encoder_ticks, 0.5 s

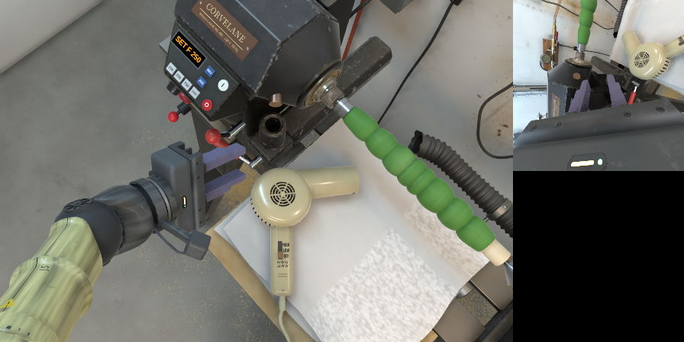R joints -59 35 -32 116 -66 49 16, 538 96 1151, 55 -69 -47, -65 -1 -76, 32. Torso joints 776. Camera 338 53 1782, 29 2 -96, 5 -100 -1
1374,2447,1684,3369,1294,2606,2235,32,776

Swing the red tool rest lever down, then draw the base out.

1329,2660,1707,3240,1417,2668,2509,32,776
